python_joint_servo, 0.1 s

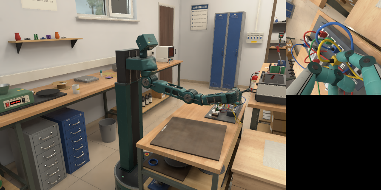R joints 3 73 33 91 -95 106, 671 187 105, -2 76 -65, 2 -65 -76, 22, tips 0 27 108, 14 8 151, -14 8 151. Torso joints 438. Base. Camera 861 -1283 593, -52 80 -30, 84 54 -2
arm.servo_j([0.056, 1.270, 0.578, 1.581, -1.654, 1.845])
arm.gripper.move(0.022)
arm.move_thumb(0.000, 0.027, 0.108)
arm.move_index(0.014, 0.008, 0.151)
arm.move_middle(-0.014, 0.008, 0.151)
torso.move(0.438)
base.move(0.000, 0.000, 0.000)

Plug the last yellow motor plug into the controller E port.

arm.servo_j([0.056, 1.261, 0.591, 1.577, -1.652, 1.847])
arm.gripper.move(0.007)
arm.move_thumb(0.000, 0.026, 0.108)
arm.move_index(-0.003, -0.002, 0.141)
arm.move_middle(0.003, -0.002, 0.141)
